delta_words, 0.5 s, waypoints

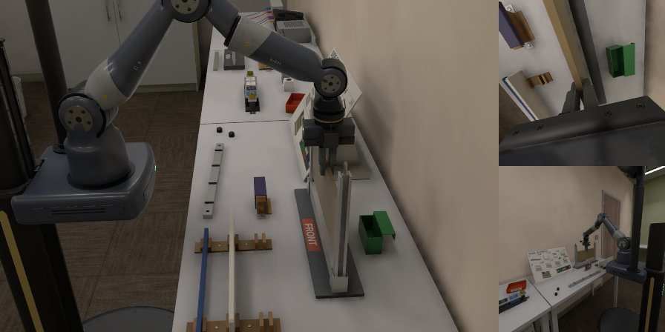R 158 605 1057, 0 100 -1, 100 0 3, 9. Base. Camera 801, -2 49 87, 100 4 0

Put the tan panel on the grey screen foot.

R left 1 down 15 close 9 B500500500
